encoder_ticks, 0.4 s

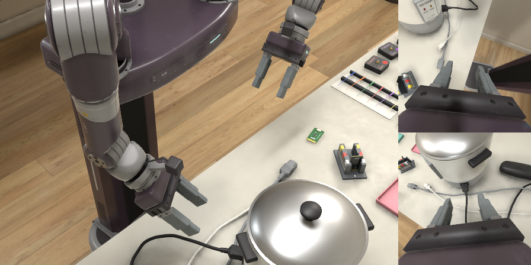R joints 40 33 39 122 -57 -51 164, 364 -253 156, 61 33 -72, 47 -88 -1, 60. L joints 23 35 25 133 -94 -41 160, 276 122 183, 6 -68 -73, -100 -7 -1, 55. Torso joints 794. Base. Camera 752 -702 976, -45 54 -71, 77 64 0
2499,2423,2488,3441,1405,1470,3910,60,2308,2446,2327,3564,982,1585,3869,55,794,0,0,2048

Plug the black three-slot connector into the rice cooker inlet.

done
